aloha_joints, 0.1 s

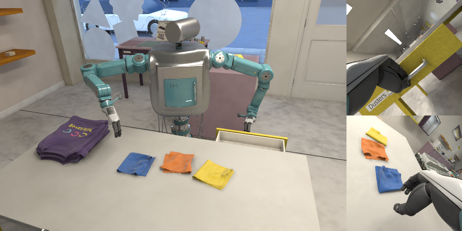R joints 64 83 -61 117 77 -50 12, 472 -350 937, 0 0 -100, 91 41 0, 40, tips 15 19 124, 22 74 125, 4 74 125. L joints 36 76 -126 91 -101 -80 165, 242 410 721, 58 -22 -79, -73 28 -62, 0, tips 15 -41 123, 21 -51 124, 4 -50 124. Torso joints 277. Base. Camera 1570 -64 1618, -88 1 -48, 3 100 -4
[0.624, 1.335, -2.197, 1.596, -1.758, -1.401, 2.877, 0.00, 0.015, -0.041, 0.123, 0.021, -0.051, 0.124, 0.004, -0.050, 0.124, 1.115, 1.441, -1.066, 2.039, 1.338, -0.881, 0.207, 0.42, 0.015, 0.019, 0.124, 0.022, 0.074, 0.125, 0.004, 0.074, 0.125, 0.277, 0.000, 0.000, 0.000]

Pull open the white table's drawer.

[0.598, 1.343, -2.208, 1.588, -1.768, -1.435, 2.878, 0.00, 0.019, -0.071, 0.108, 0.019, -0.032, 0.115, 0.005, -0.043, 0.120, 1.114, 1.443, -1.066, 2.040, 1.339, -0.879, 0.207, 0.42, 0.016, 0.019, 0.124, 0.022, 0.074, 0.125, 0.004, 0.073, 0.125, 0.277, 0.000, 0.000, 0.000]
